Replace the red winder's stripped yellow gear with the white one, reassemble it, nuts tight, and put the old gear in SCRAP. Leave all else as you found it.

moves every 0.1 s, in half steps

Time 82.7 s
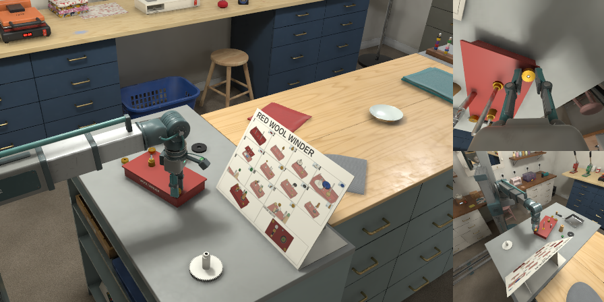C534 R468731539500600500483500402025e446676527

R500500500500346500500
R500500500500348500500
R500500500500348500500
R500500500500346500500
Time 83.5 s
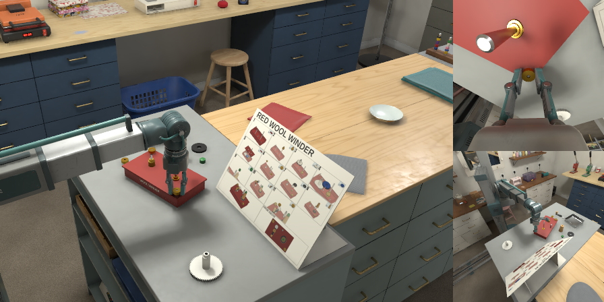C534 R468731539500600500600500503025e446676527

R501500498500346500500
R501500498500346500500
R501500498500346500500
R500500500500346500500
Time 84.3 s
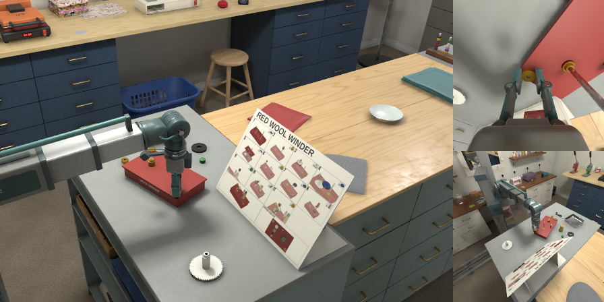C534 R468731539500600500499500600025e446676527

hold
hold
hold
R502502501500502500510
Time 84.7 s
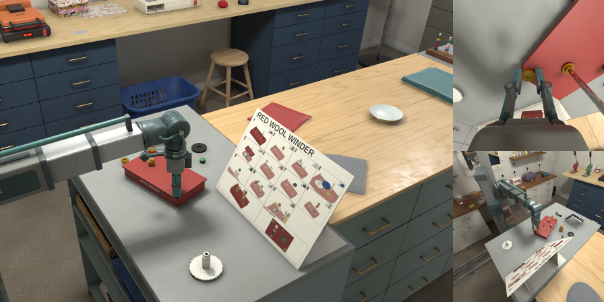C534 R468731539500600500496500600025e447676527

R502502501500510500509
R500500500500550500500
R500500500500596500500
R500500500500632500500
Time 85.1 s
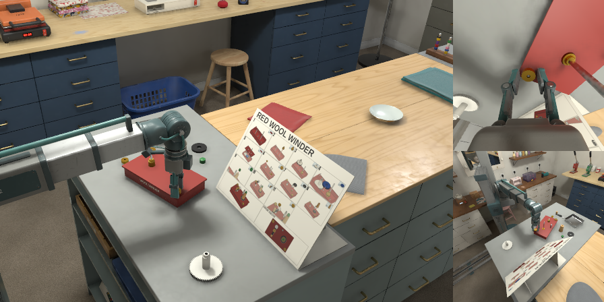C534 R468731539500600500529500596034e447676527

R500500500500648500500
R500500500500652500500
R500500500500652500500
R500500500500654500500
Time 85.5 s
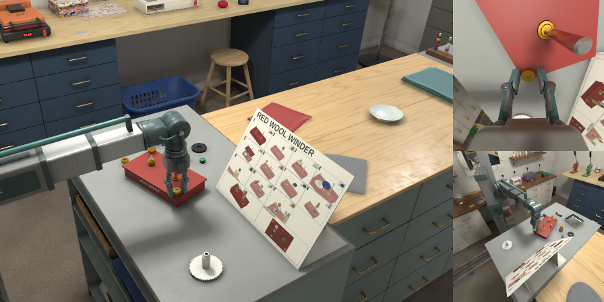C534 R468731539500600500592500539034e447676527

R500500500500654500500
R500500500500654500500
R500500500500652500500
R500500500500654500500
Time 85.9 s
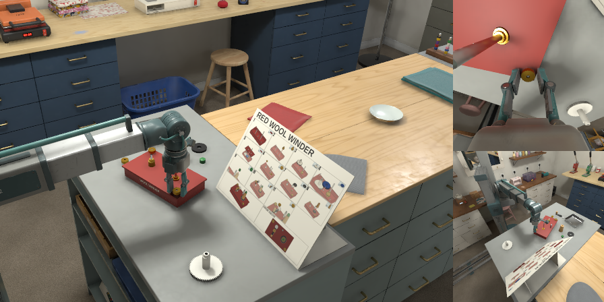C534 R468731539500600500588500453034e447676527

R500500500500654500500
R500500500500654500500
R500500500500652500500
R500500500500652500500
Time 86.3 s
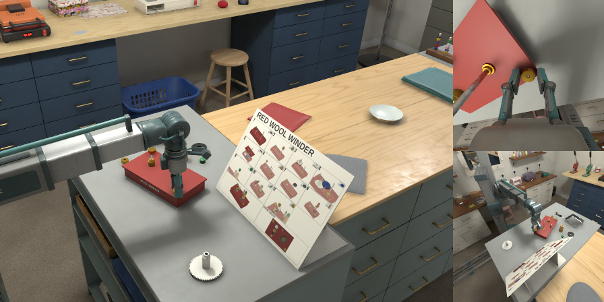C534 R468731539500600500519500402034e446676527

R500500500500654500500
R500500500500654500500
R500500500500654500500
R500500500500654500500
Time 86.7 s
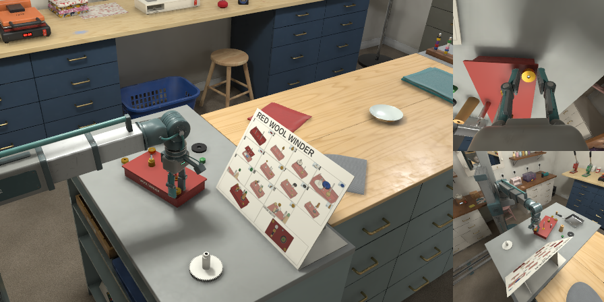C534 R468731539500600500436500423034e446676527

R500500500500654500500
R500500500500654500500
R500500500500654500500
R500500500500654500500
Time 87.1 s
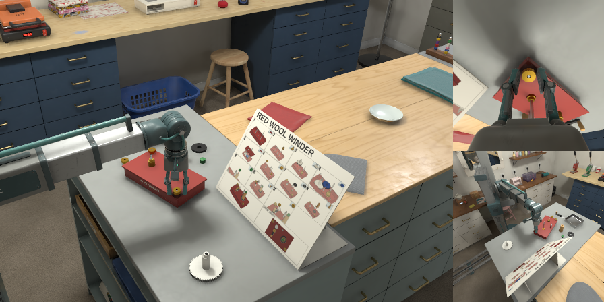C534 R468731539500600500400500502034e447676527

R500500500500644500481
R500500500500602500500
R500500500500546500500
R500500500500470500500
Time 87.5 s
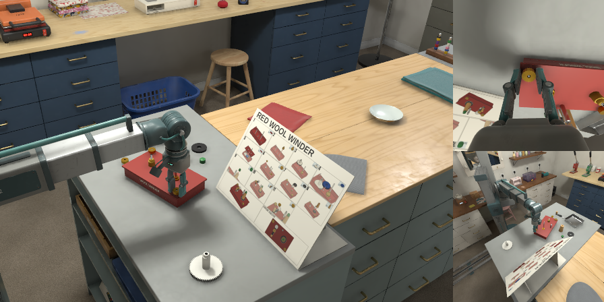C534 R468731539499600500415500552026e447676527

R500500500500410500500
R500500500500368500500
R500500500500352500500
R500500500500348500500
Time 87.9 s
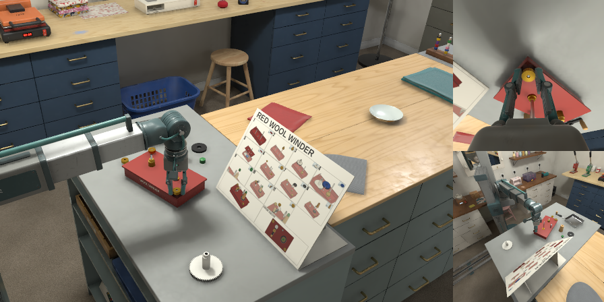C534 R468731539500600500401500483025e447676527

R500500500500346500500
R501500498500346500500
R501500498500346500500
R501500498502346501500
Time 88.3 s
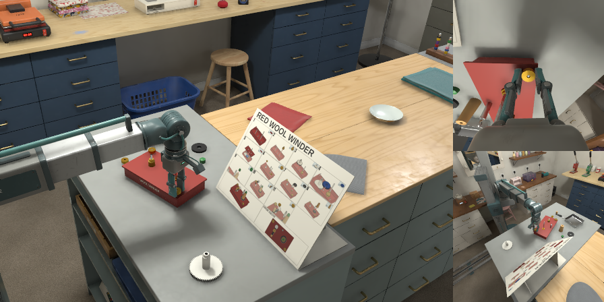C534 R468731539500600500451500413025e446676527

R501500498502346501500
R500500500500348500500
R500500500500348500500
R500500500500346500500
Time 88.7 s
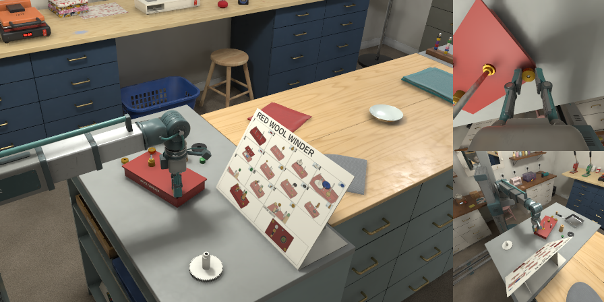C534 R468731539500600500537500407025e446676527

R500500500500346500500
R500500500500346500500
R500500500500346500500
R500500500500346500500
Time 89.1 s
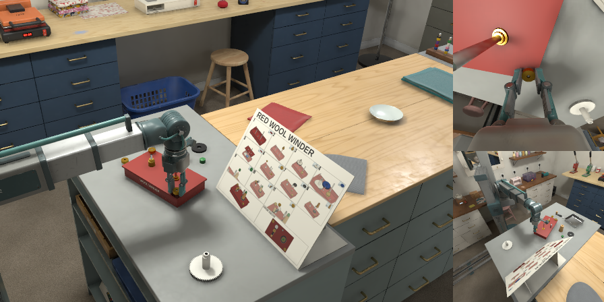C534 R468731539500600500595500470025e446676527

R500500500500346500500
R500500500500346500500
R500500500500346500500
R500500500500346500500
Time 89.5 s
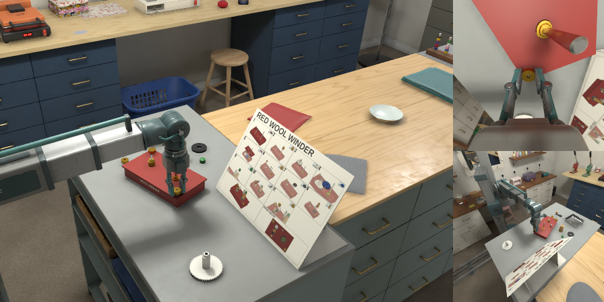C534 R468731539500600500583500556025e446676527

R500500500500346500500
R500500500499346502500
R500500500499354502500
R500500500500396500500
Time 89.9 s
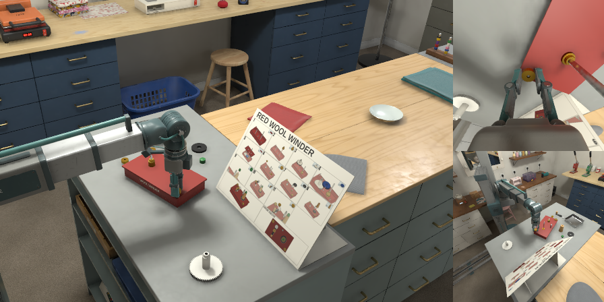C534 R468731539500600500512500599025e446676527

R500500500500444500500
hold
hold
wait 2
R500500500500502500510
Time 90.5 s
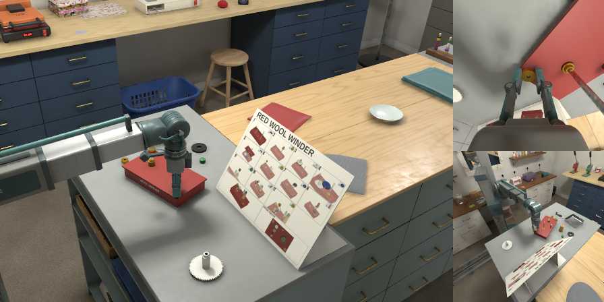C534 R468731539500600500496500600025e446676527

R500500500500510500509
R500500500500550500500
R500500500500596500500
R500500500500632500500
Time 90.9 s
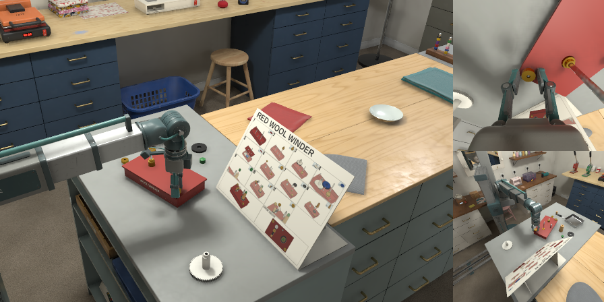C534 R468731539500600500520500598034e446676527

R500500500500646500500
R500500500500652500500
R500500500500654500500
R500500500500654500500
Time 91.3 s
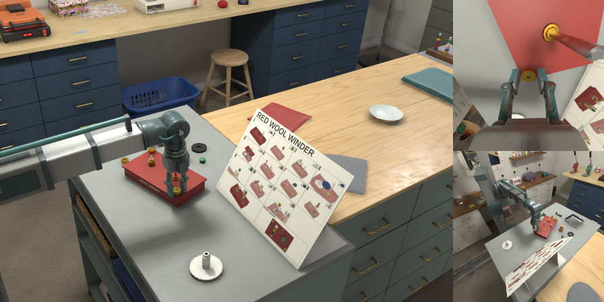C534 R468731539500600500587500549034e446676527

R500500500500654500500
R500500500500652500500
R500500500500654500500
R500500500500654500500
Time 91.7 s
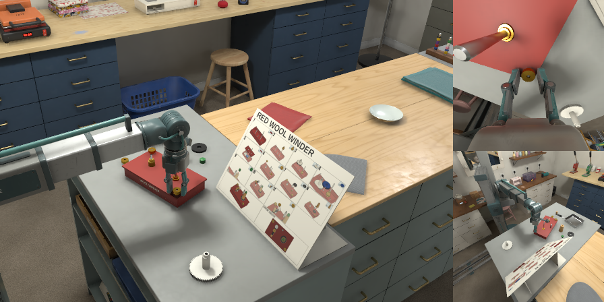C534 R468731539500600500593500463034e446676527

R500500500500654500500
R500500500500652500500
R500500500500652500500
R500500500500654500500
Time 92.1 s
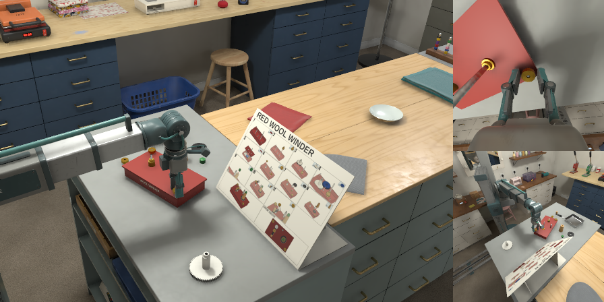C534 R468731539500600500530499405034e446676527

R500500500500654500500
R500500500500654500500
R500500500500654500500
R500500500501654498500
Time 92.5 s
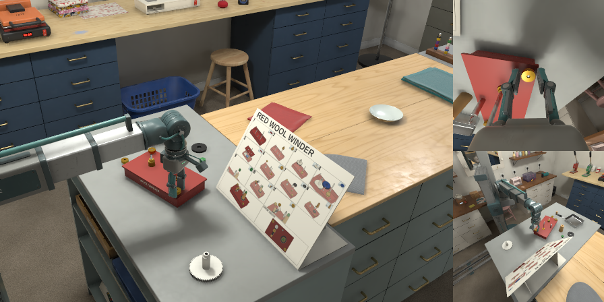C534 R468731539500600499444499417034e447676527

R500500500501654498500
R500500500500654500500
R500500500500652500500
R500500500500652500500
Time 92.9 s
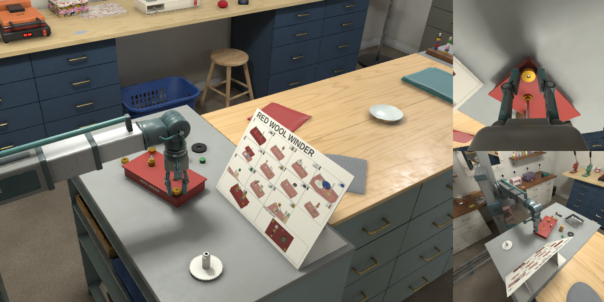C534 R468731539500600500400500491034e447676527

R500500500500644500481
R500500500500604500500
R500500500500548500500
R500500500500470500500
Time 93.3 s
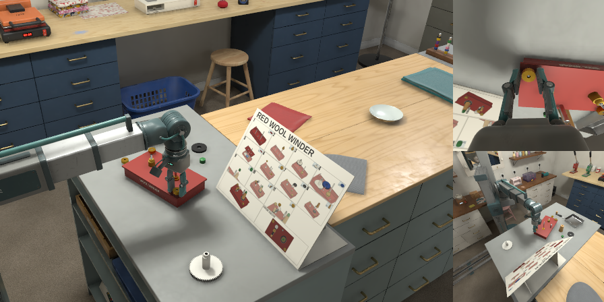C534 R468731539500600500415500553027e447676527

R500500500500408500500
R500500500500368500500
R500500500500352500500
R500500500500348500500
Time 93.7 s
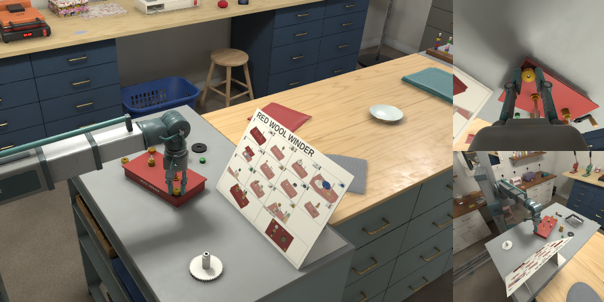C534 R468731539500600500400500494025e447676527

R500500500500348500500
R500500500500348500500
R500500500500346500500
R500500500500346500500
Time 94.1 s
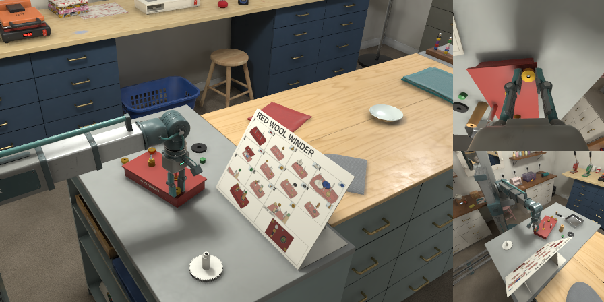C534 R468731539500600500441500419025e446676527

R500500500500346500500
R500500500500346500500
R500500500500346500500
R500500500500346500500
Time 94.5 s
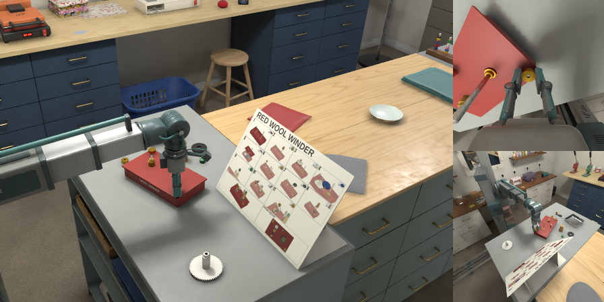C534 R468731539500600500526500404025e446676527

R500500500500346500500
R500500500500346500500
R500500500500346500500
R500500500500346500500
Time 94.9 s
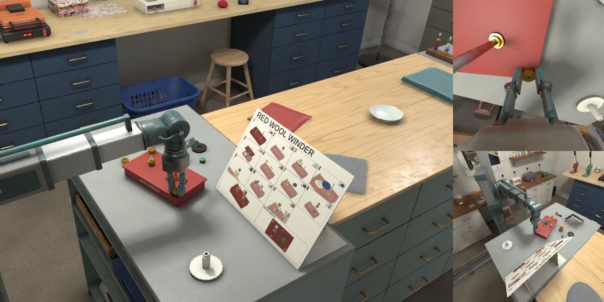C534 R468731539500600500592500460025e446676527

R500500500500346500500
R500500500500346500500
R500500500500346500500
R500500500500348500500
